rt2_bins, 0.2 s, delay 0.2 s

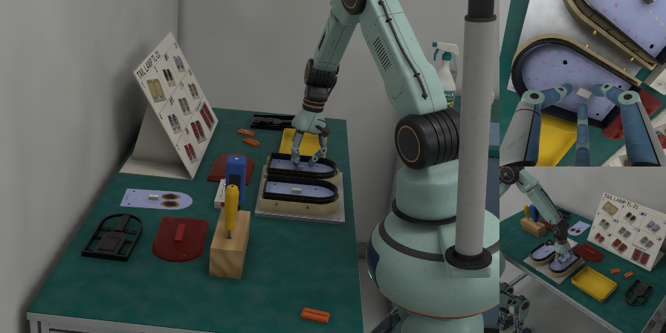R 246 -399 71, 10 9 -99, 99 0 10, 33, tips 0 -26 148, 20 12 147, -20 12 146. Base. Camera 246 1487 871, 7 -91 -40, -99 -10 6

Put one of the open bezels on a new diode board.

0 128 128 129 128 128 128 199 128 128 128 128 128 128 128 128 128 128 128 128
